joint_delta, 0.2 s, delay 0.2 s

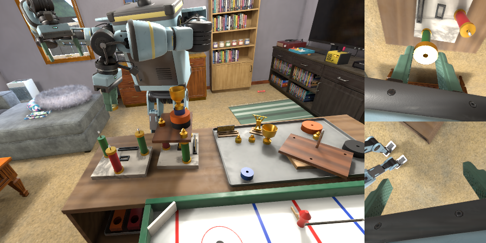R joints 110 66 -67 123 110 -98 -1, 361 -266 1200, 13 22 -97, 88 -47 1, 110. L joints 100 16 -85 76 92 -83 -22, 532 19 1051, 3 -20 -98, 99 13 0, 35. Torso joints 499. Base. Camera 1020 423 1301, -82 -25 -52, -23 97 -10

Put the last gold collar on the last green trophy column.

R503500502501502499501500 L452357483305479538337497 T499
